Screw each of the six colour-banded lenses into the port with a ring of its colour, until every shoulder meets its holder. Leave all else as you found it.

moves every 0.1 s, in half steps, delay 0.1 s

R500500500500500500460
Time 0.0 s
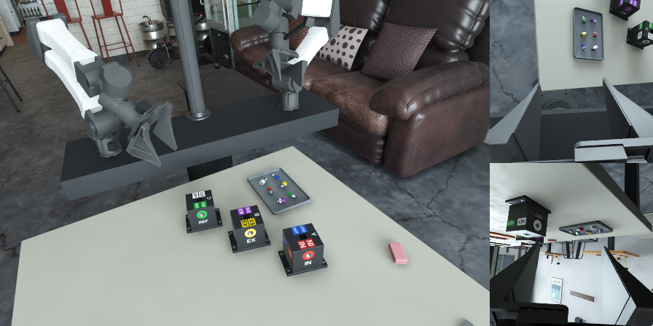C534 R444607422575560474533500594075 L524582465492577437422455455075

R508498499499492504460
R523496500499480509460
R541492496498468513477
R559490492495458517500
R569496491496452518500
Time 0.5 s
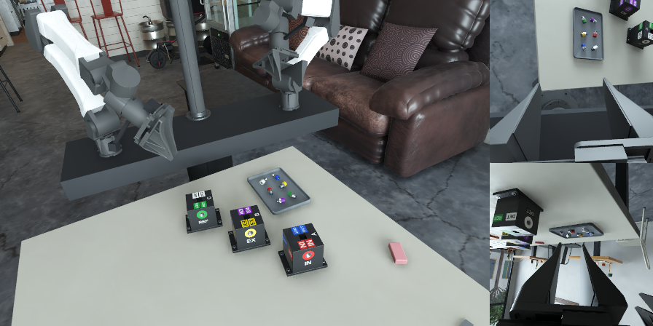C534 R449607421574565485518503598024 L524582465492577437422455456075

R574504493498450518500
R575514495499450515500
R579520496498450513500
R580526498500452513500
R585530500501450510500
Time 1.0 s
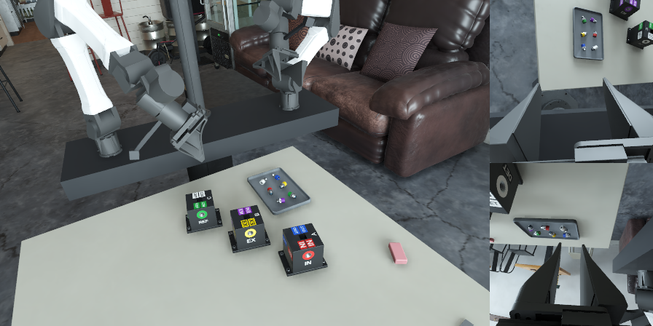C534 R468608419566574512475506597024 L524582465492577437422455455075

R586534504503450508500
R587534506504450505500
R587532508506448504500
R586532510507448502500
R576534512508454499500
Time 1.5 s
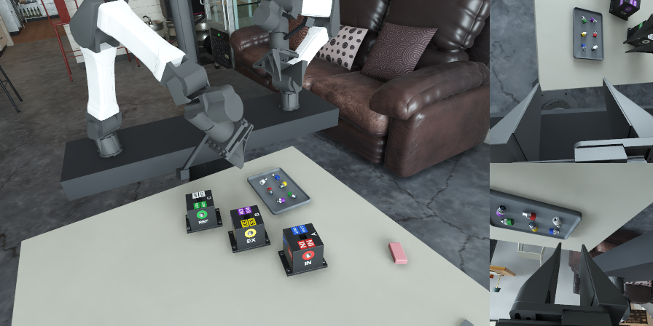C534 R491616419552576539437503577024 L524582465492577437422455455075

R556536514508464499500
R536534513506476500500
R522530509504484501500
R513520506
hold
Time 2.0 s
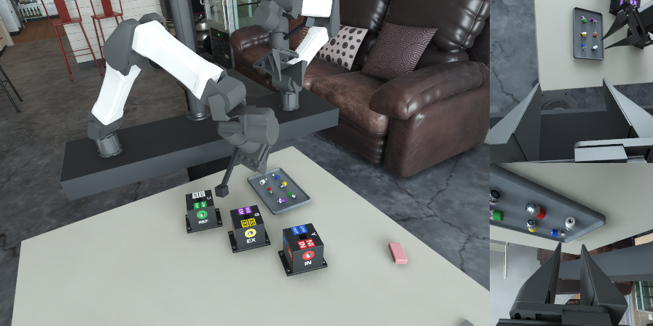C534 R502623421541574554420501560024 L524582465492577437422455455075

R503504503502498499500
R503502501
hold
hold
R503514503500500500500
R506532504497500499500
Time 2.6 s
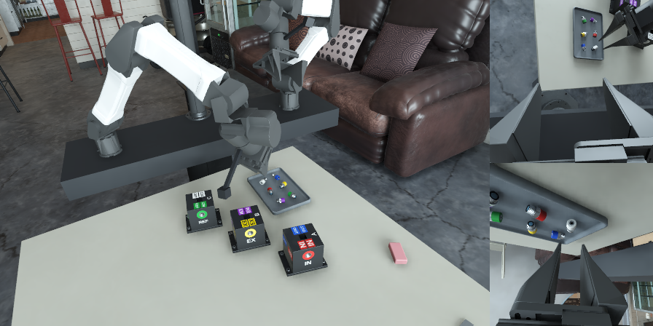C534 R502624421541573554420501560024 L524582465492577437422455455075

R505542502
R499540504
R497530503
R496520501
R498514501
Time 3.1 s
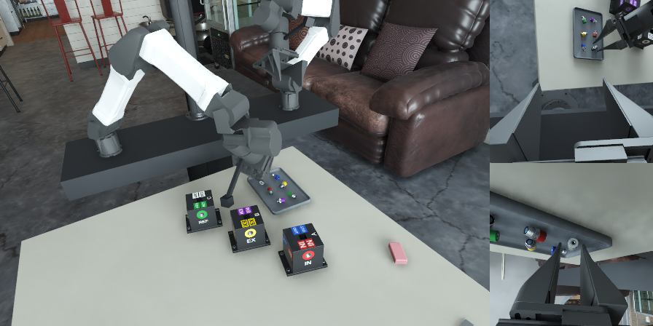C534 R503630421542573553420503560024 L524582465492577437422455455075

hold
hold
R497508503500500500476
hold
R496508501501500502500
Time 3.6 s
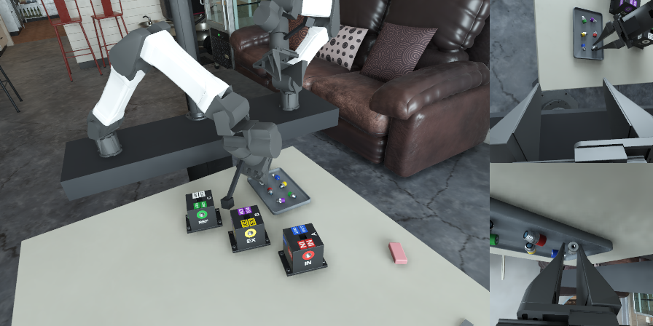C534 R503631422543573553420503560011 L524582465492577437422455455075

R496508501
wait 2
R501470502
R500436500499504503500
R485426488495522510500
R467440478492542520500
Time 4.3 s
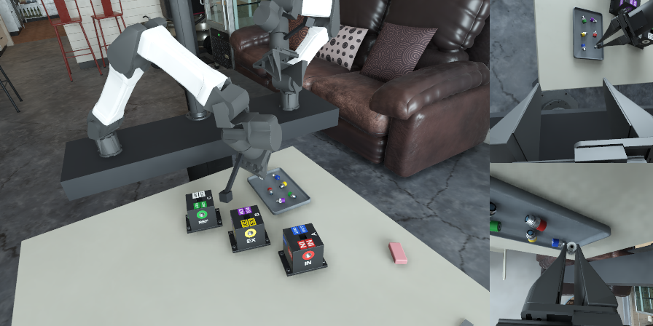C534 R503625421542574552421501562011 L524582465492577437422455455075

R454462478493558523500
R445482477494568525500
R443496477495574523500
R447500476495578517500
R450498479495580510500
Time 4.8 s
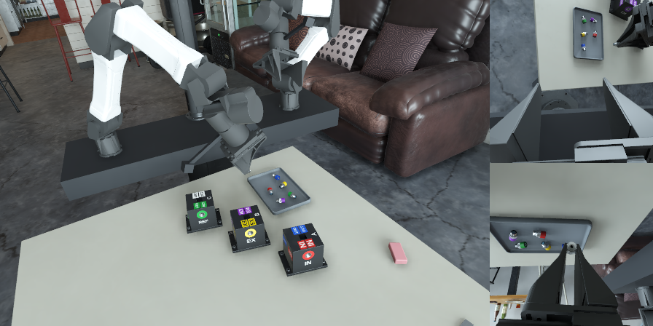C534 R489619415547586520472493596011 L524582465492577437422455456075

R451496481496582506500
R454498482497582499500
R454500484498584494500
R455500486499584490500
R457498487499582484500
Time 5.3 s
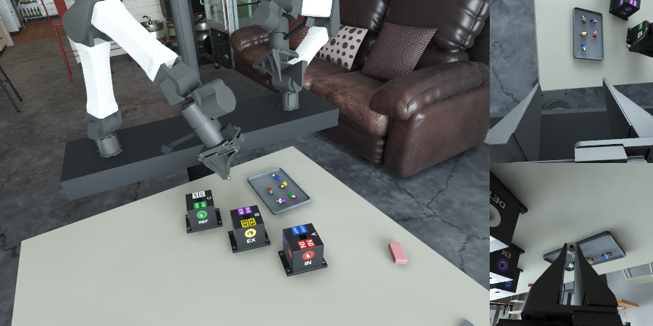C534 R479619412548587488535494593011 L524582465492577437422455455075

R457498485498582477500
R457496481499582473500
R460498476500580468500
R463498473499576466500
R466502469499564466500
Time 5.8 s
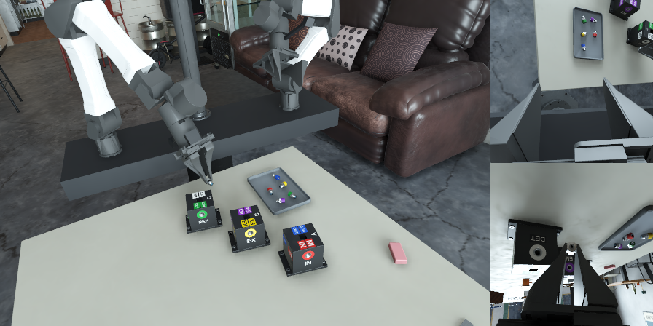C534 R468619408545577454585480549011 L524582465492577437422455456075

R474504469498550471500
R484508472500532481500
R491510480500518489500
R497508486
hold
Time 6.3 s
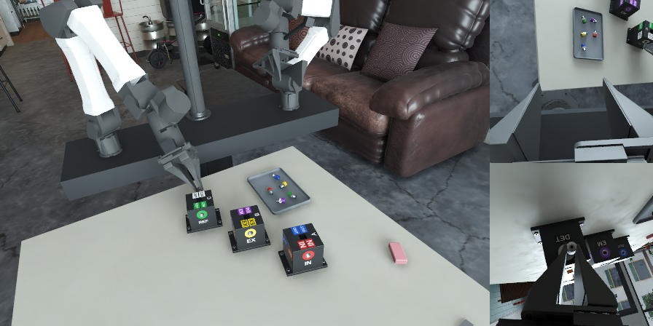C534 R464621401541569441591464521011 L524582465492577437422455455075

hold
R496504499
hold
R494504496
R495506491498502501500
R498504488
R502502489499500498500
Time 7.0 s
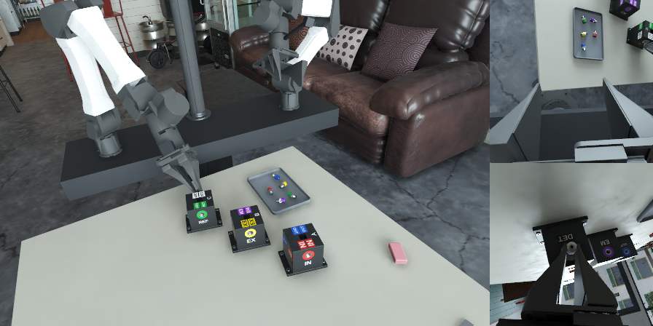C534 R463622400540569440591465521011 L524582465492577437422455456075

R504498488
R506496487497502499500
R507494489
hold
R506494492497500497500
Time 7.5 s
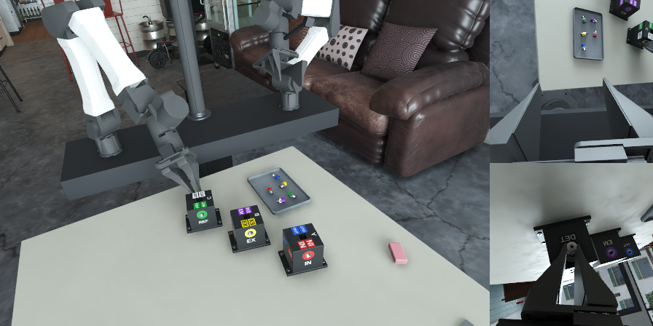C534 R463622399540569440592465520011 L524582465492577437422455455075

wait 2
R504492499
R504492505499500498500
hold
R503496497
R505494490
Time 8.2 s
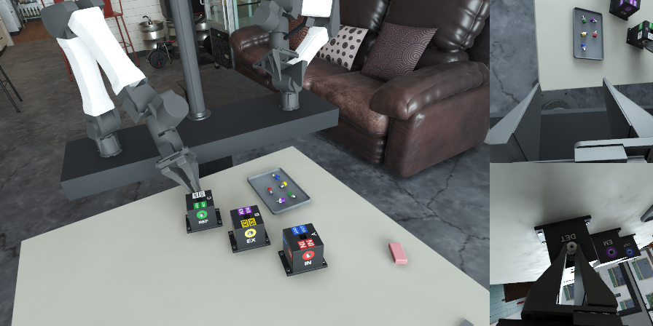C534 R463622400540570440591465520011 L524582465492577437422455455075

R508492487497500497500
hold
hold
R505486485498504477500
R505480479499504456500
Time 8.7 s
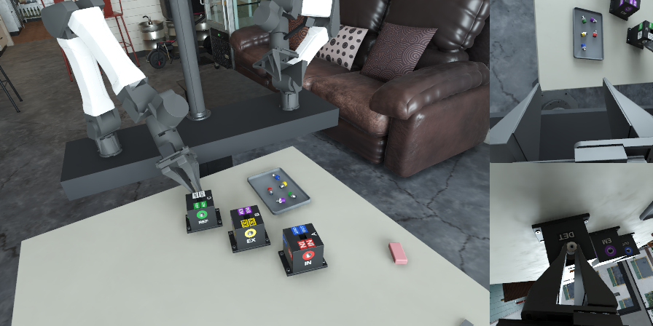C534 R464622398540569440591465520011 L524582465492577437422455455075

R504482480501504447500
R502484480502504446500
R502486480503504448500
R499488485504504452500
R499498504507500470500
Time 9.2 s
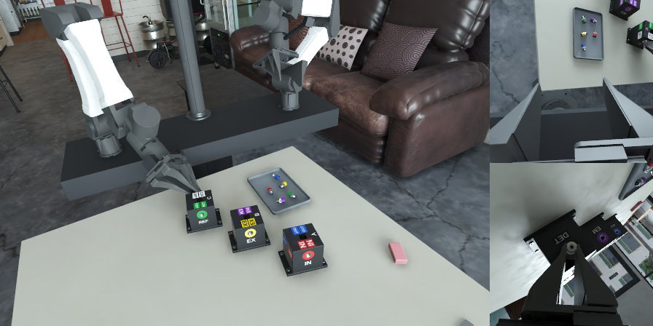C534 R463621398564554445571432517011 L524582465492577437422455456075

R500508523509494488500
R500512523508494499500
R496512520
R496512520
hold
R496510518
R499504509504498499500
R500498500501500497510
R499498496499502498505
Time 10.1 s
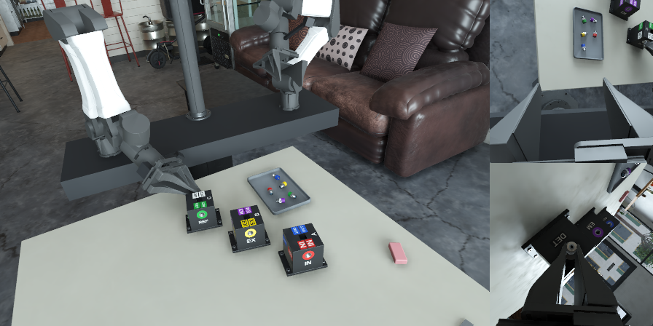C534 R464621399571546447562423516011 L524582465492577437422455455075

hold
R500498500501500497500
R500500500
R509504501501500497500
R515506501501500496500
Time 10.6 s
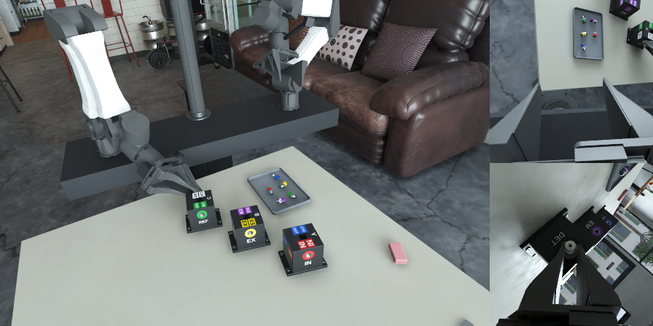C534 R464621399571546446561423516016 L524582465492577437422455455075

R523502500498498494500
R530492500495496493500
R536488500495496491500
R543486502495496487500
R549482502495494485500
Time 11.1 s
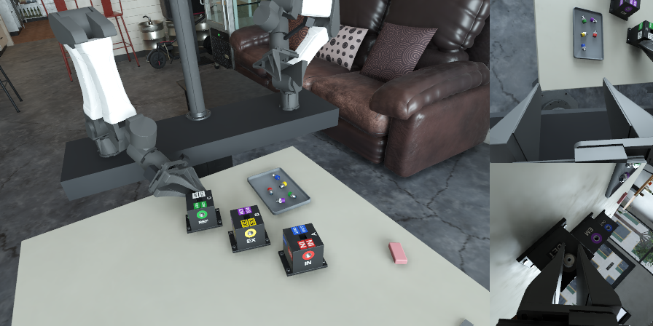C534 R468623400572545447561422516016 L524582465492577437422455455075

R547484502
R520506502497498497500
R487530500501502508500
R469540496503508514500
R457544498507510519500
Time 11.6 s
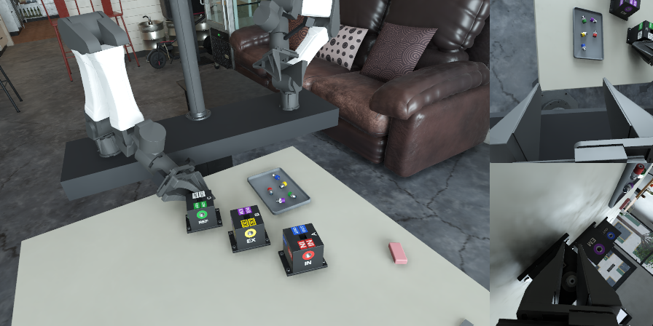C534 R470628400570546446562423515016 L524582465492577437422455455075

R448542497507512521500
R444534496509512520500
R439528496
R435526495
R435524495
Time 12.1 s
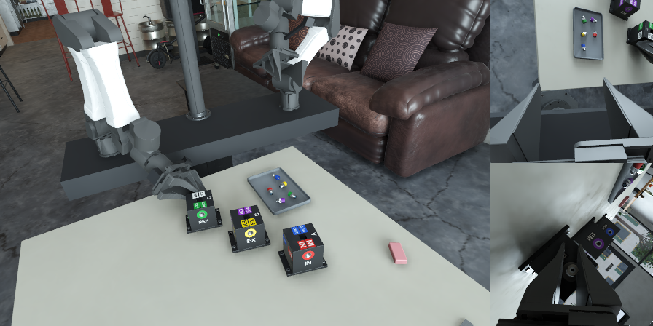C534 R467625399571546446562423516016 L524582465492577437422455455075

R441520495508512516500
R468504499505506507500
R499484503501498497500
R519470506497494491500
R530462502495492485500
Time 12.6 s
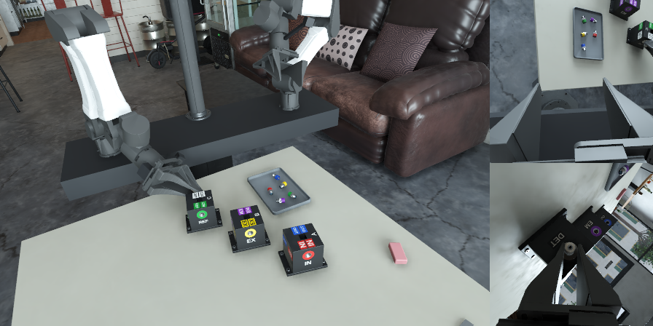C534 R464621399572544446560422516016 L524582465492577437422455455075

R538464499492492484500
R547468501492492484500
R554472504
R557474506492492482500
R560474507
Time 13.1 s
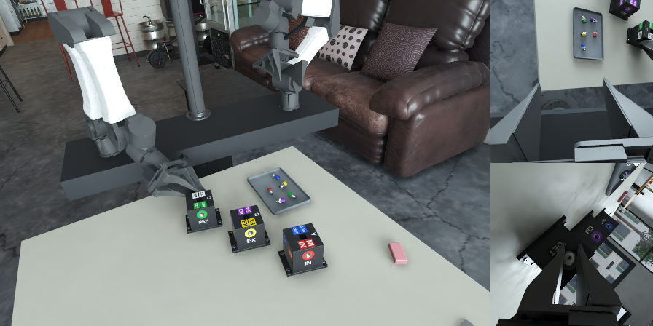C534 R467623399571545446561422516016 L524582465492577437422455455075

R553478507494492483500
R525504506498496494500
R491530503502500506500
R470536498505506513500
R453542499507508519500
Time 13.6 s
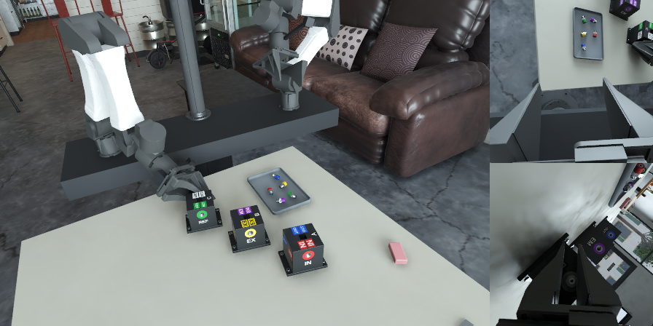C534 R470628400570546446562423515016 L524582465492577437422455455075

R447540499509510520500
R442534499
R438528498
R435526497
R436526499
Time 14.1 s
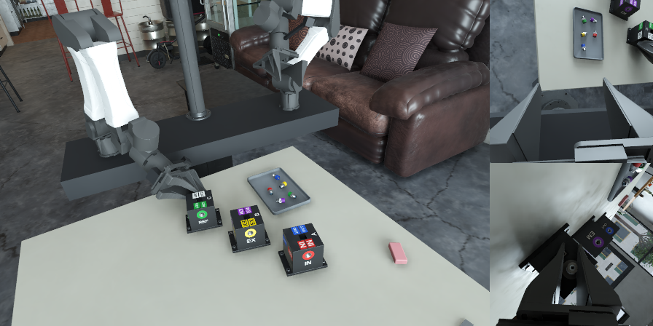C534 R466625399571546446562423516016 L524582465492577437422455455075

R439530500
R446536502
hold
R460546506
hold
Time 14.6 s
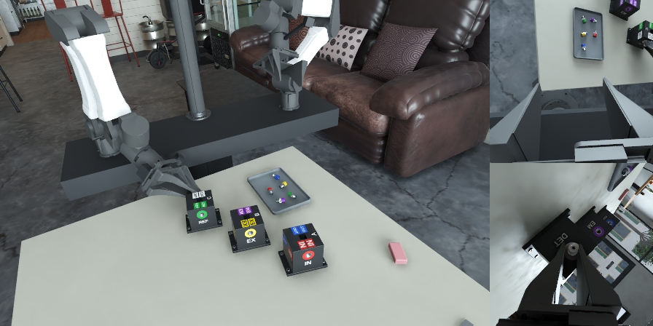C534 R463622398570545445562423515016 L524582465492577437422455455075

hold
R477530506507506513500
R502500506503500501500
R521478505499494492500
R534462501495492485500
R540464501492492484500
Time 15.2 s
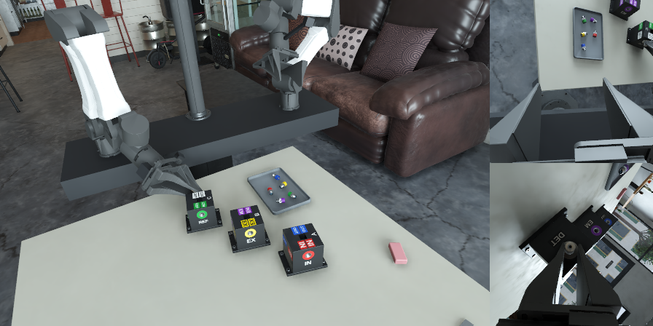C534 R464620399572544446560422516016 L524582465492577437422455455075

R547468502
R552470503
R556472504492490482500
R559474505
R560472507
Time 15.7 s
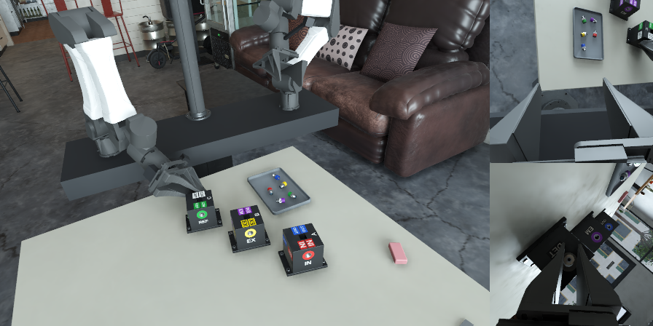C534 R468623399571545446561422516016 L524582465492577437422455455075

R535488505496494489500
R499518504501500502500
R476534498504504511500
R461540497506508517500
R451542498508510518500
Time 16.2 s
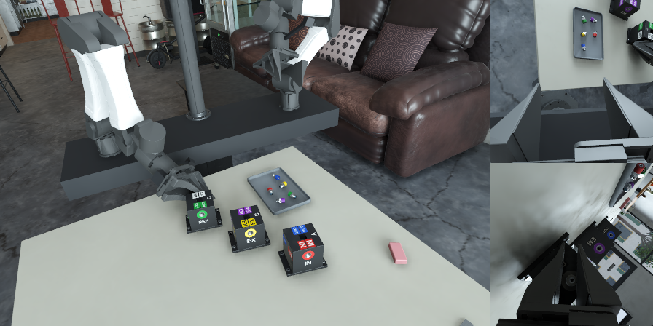C534 R469628400570546446562423515016 L524582465492577437422455455075

R446536498
R440528498
R437524496
R435524495509514520500
R435524497
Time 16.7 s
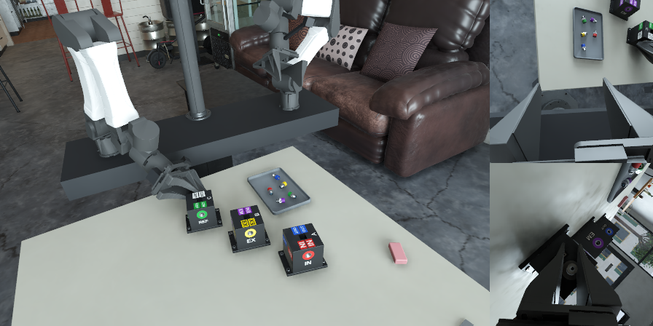C534 R467625399571546446562423516016 L524582465492577437422455455075

R457510498507508513500
R490488501503502501500
R516472503497496491500
R531466504493492486500
R540462501492492482500
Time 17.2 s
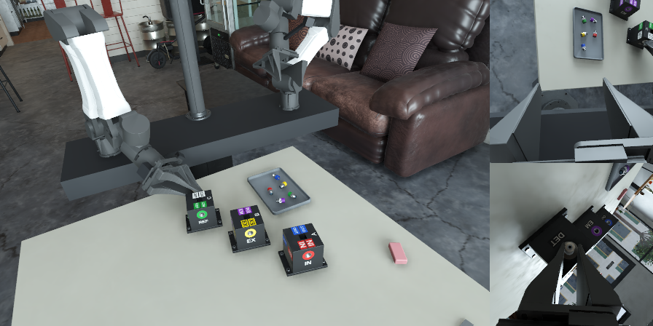C534 R464621399571545446561422516016 L524582465492577437422455456075

R547466502492492482500
R554470502
R559472505492490482500
R559472505
R561472506
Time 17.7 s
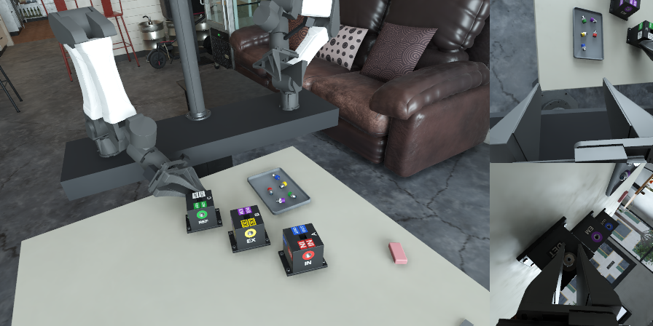C534 R468624399571544446560422515016 L524582465492577437422455455075

R541492507496492489500
R508522504501498502500
R478538499506504511500
R465540495506508517500
R454542497509510520500
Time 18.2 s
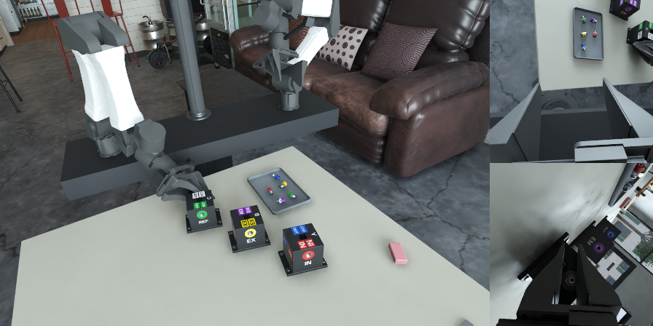C534 R470628400570546445562423515016 L524582465492577437422455455075

R448536497
R442528497
R437524495
R434522493
R437522495
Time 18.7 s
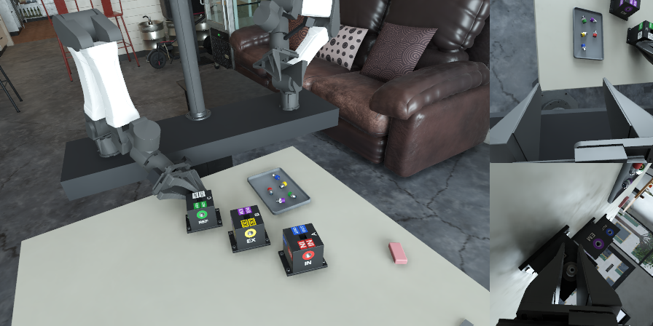C534 R467625399571546446562423516016 L524582465492577437422455455075

R442526497
hold
hold
R460542501
hold
R475524502506508511500
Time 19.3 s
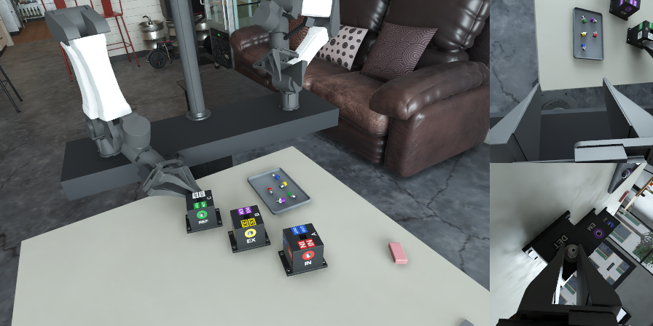C534 R463622398570546446562423515016 L524582465492577437422455455075

R501494502500500500500
R518474502497496491500
R532462501493494486500
R540460499492492482500
R547464501
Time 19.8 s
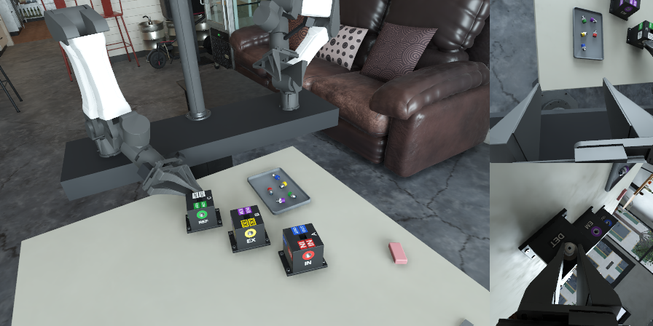C534 R465621399572545447560422516016 L524582465492577437422455455075

R554468502
R558472503492492482500
R561472504
R559472505
R537492504496492489500
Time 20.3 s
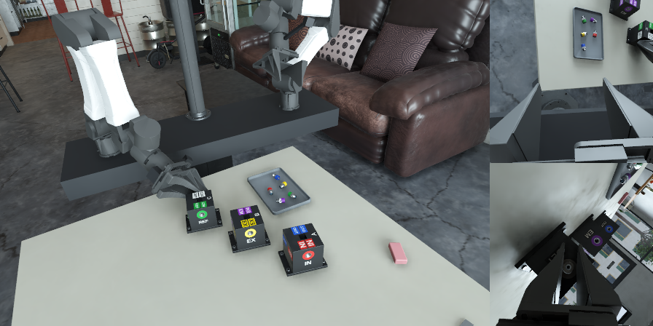C534 R469625400571545446560422515016 L524582465492577437422455455075

R503524501501498502500
R480538498504502511500
R463546498507508519500
R454546501510510522500
R447542499
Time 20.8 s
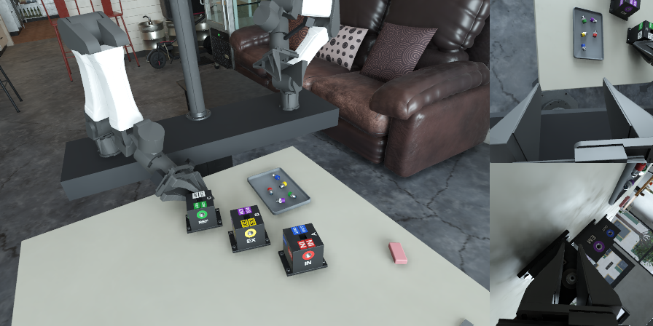C534 R469627399570545445562423516016 L524582465492577437422455455075

R441534500
R436530499
R434526498511512519500
R434524498
R440528498
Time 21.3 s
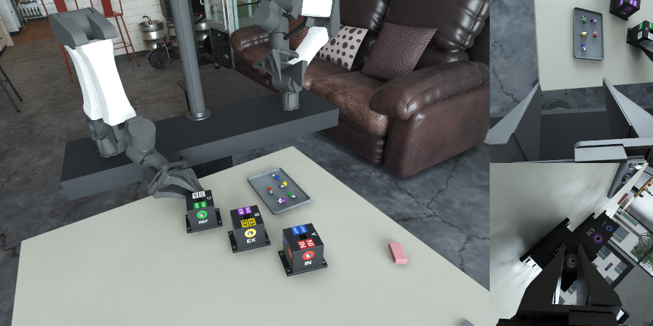C534 R465624398571545446562423516016 L524582465492577437422455455075

hold
hold
R459540504508512518508
R463514511505506509500
R474480516502498499500
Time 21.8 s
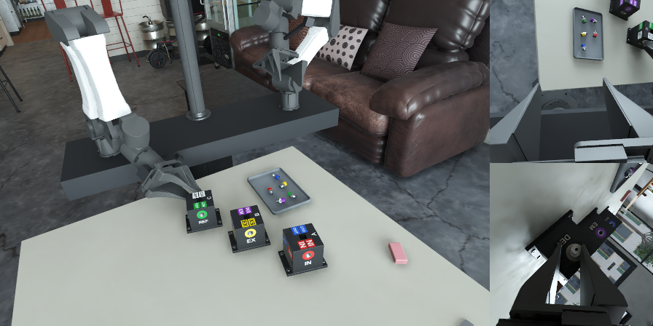C534 R461622398570546445562423515024 L524582465492577437422455455075

R480462515501500497500
R492448507500504494500
R517448483498512488500
R542454464496514482500
R551468459497514480500
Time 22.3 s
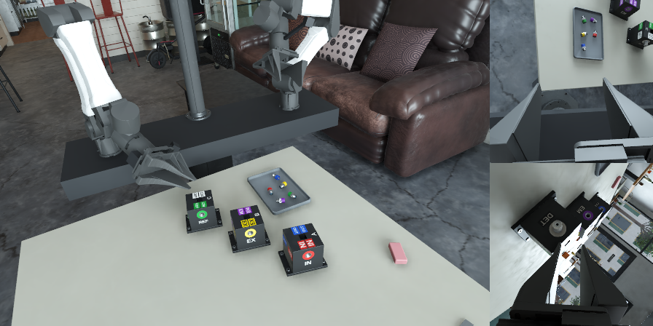C534 R462612398570541442557419512024 L524582465492577437422455456075

R543482466498512482500
R531494479498508488500
R519498487497504492500
R510498492
R505498496499502498500
